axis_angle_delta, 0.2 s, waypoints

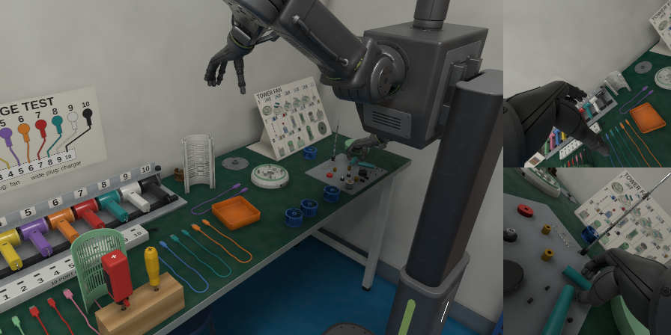R 423 -472 820, 15 4 -99, 94 30 16, 29, tips 13 19 105, 20 60 105, 5 60 105, -8 34 55, -18 33 50. L 415 254 1286, 0 0 -100, -100 0 0, 81, tips 13 10 103, 18 -89 104, 3 -90 105, -11 -90 102, -24 -88 86. Base. Camera -315 904 1582, 62 -62 -48, -70 -71 2

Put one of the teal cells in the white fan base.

right position: 0.0 0.0 0.0; rotation: -0.02 0.82 -0.58 0.1; gripper: 2.1; thumb: 0.0 0.6 0.0; index: 0.0 -0.5 0.0; middle: 0.0 -0.5 0.0; ring: 0.0 0.0 0.0; little: 0.0 0.0 0.0
left position: 0.0 0.0 0.0
base: 0.0 0.0 0.0
